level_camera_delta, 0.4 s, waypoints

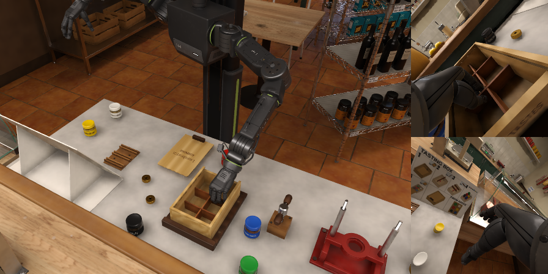R -475 525 1251, 0 100 0, -72 0 -69, 81, tips 13 -10 103, 18 89 104, 3 90 105, -11 90 102, -24 88 86. L 41 892 749, -7 100 -6, 63 9 77, 1, tips 12 -30 104, 18 -45 106, 3 -44 105, -10 -41 103, -24 -40 92. Base. Camera 1712, 0 64 77, 100 -1 0

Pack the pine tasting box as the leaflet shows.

R500500500 L500500500500500500505t500502500i500498500m500497500r500497500l500497500 B500500500
